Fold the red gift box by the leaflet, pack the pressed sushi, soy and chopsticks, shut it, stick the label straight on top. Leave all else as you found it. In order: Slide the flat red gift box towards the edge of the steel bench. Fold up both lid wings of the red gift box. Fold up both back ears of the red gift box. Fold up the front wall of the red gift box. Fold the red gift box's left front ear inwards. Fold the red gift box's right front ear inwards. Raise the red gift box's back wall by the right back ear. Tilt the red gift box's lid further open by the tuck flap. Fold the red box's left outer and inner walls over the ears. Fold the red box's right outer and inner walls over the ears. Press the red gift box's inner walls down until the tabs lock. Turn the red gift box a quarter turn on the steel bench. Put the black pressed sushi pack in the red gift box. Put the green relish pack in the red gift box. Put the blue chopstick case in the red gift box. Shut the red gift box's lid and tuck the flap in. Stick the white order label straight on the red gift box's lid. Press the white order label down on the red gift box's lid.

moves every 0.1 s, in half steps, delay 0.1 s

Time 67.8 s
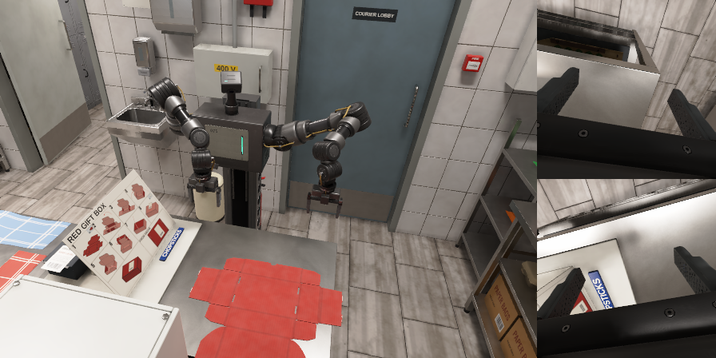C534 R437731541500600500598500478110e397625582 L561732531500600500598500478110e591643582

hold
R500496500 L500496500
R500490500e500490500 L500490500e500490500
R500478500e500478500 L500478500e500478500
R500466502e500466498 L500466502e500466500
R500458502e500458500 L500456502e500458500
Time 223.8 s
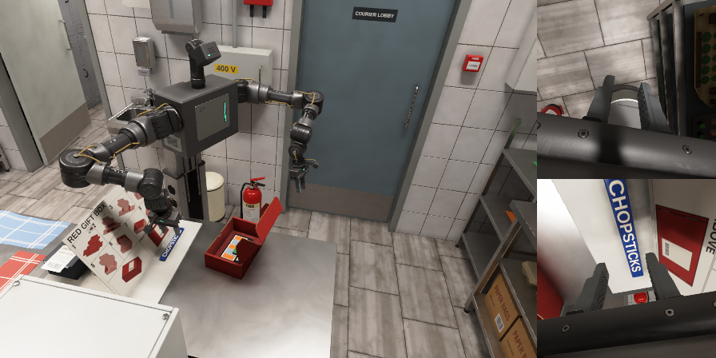C534 R408742507505597525402500519047e347656488 L544750597515598485443496418030e556661660

hold
hold
R495536503500500500497
R492572506
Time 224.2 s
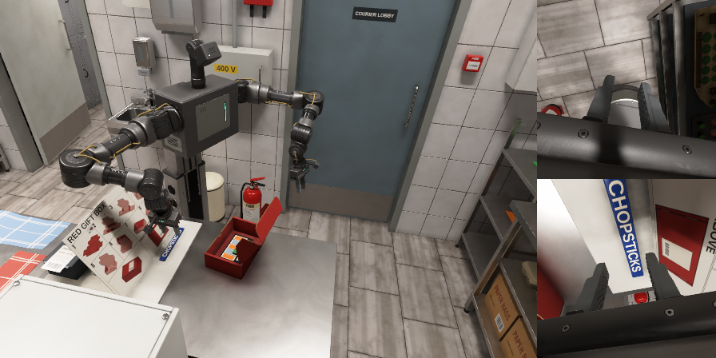C534 R408742507505597525402500519047e347656489 L545750597515598485443496418030e556661660

R492588506
R497574500499500498497
R500544500
R500518500499500498497
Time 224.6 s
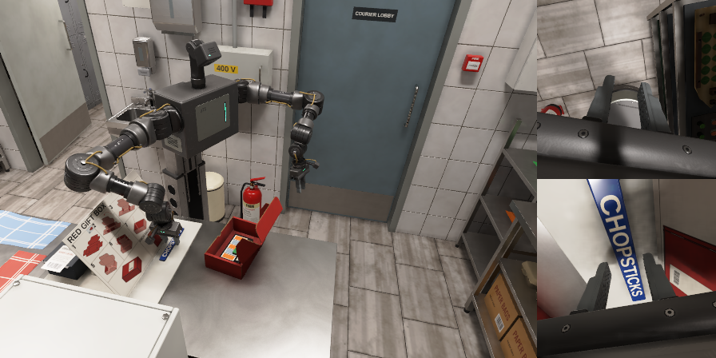C534 R407757508505597526402500519041e350659487 L545750597515598485443496418030e556661660

hold
R500498500500500500497
hold
R500500500500500500497
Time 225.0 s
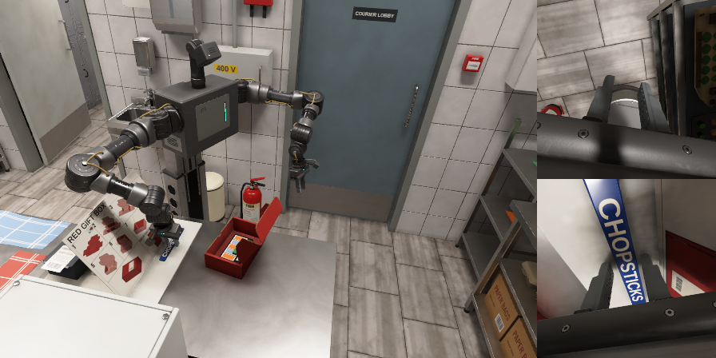C534 R407758508505597526402500519035e351660487 L545750597515598485443496418030e556661660

hold
R498500501500500500497
hold
R500498500500500500497
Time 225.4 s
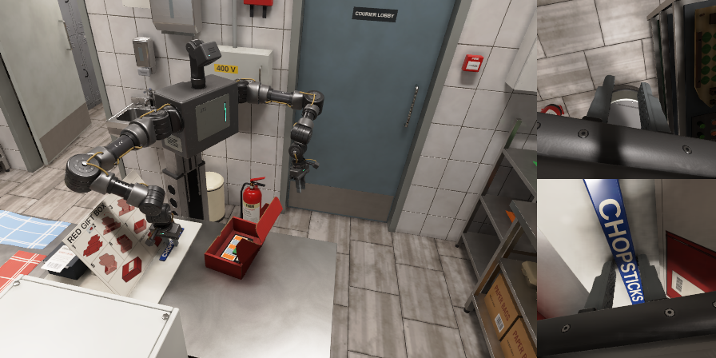C534 R407758508505597526402500519029e351660487 L545750597515598485443496418030e556661660

hold
R500500500500500500497
hold
R500500500500500500497
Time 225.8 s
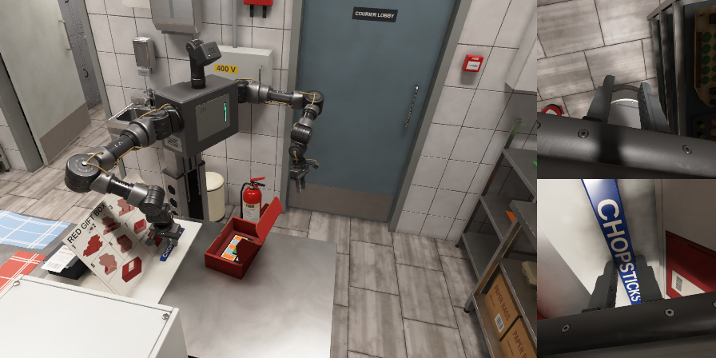C534 R407758508505597526402500519024e351660487 L545750597515598485443496418030e556661660

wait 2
R500492500
R501482502
R501460502
R500448503
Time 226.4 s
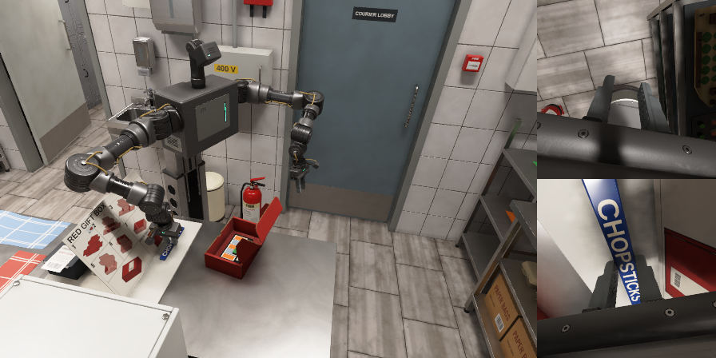C534 R407756508505597525402500519023e350660487 L545750597515598485443496418030e556661660

R500458500
R500480500
hold
hold
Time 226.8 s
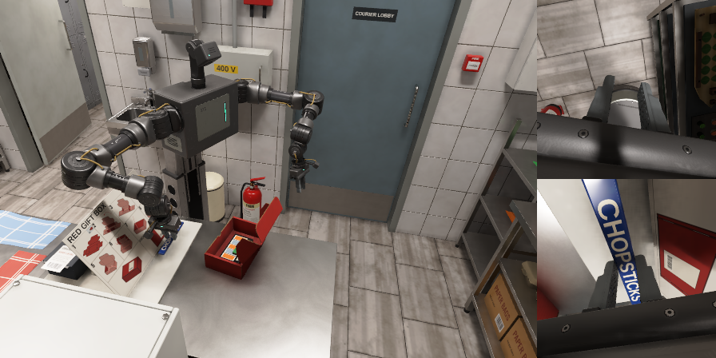C534 R407749508506597525402501519023e347658488 L544750597515598485443496418030e556661660

hold
R498500501
R508488504498498501500
R527468507497498502500
R557446511495498503500
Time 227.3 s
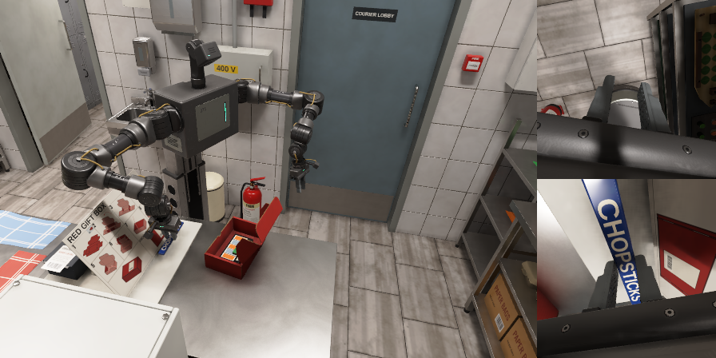C534 R407749508505597526402500519023e348658488 L545750597515598485443496418030e556661660

R586430510493500505500
R607434505493504505500
R620448493495508503500e621460470
R626470481498514501500e624466481
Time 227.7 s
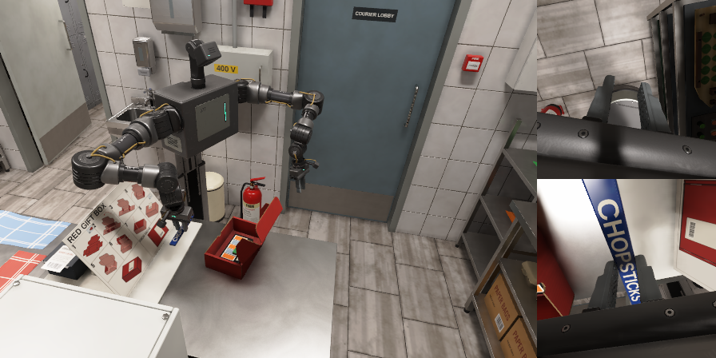C534 R421737509503598521402498519023e363653483 L544750597515598485443496418030e556661660

R630484476502516499500e613476486
R631498480505516497500e611490494
R632510489505516494500e608500499
R620518496505514494500
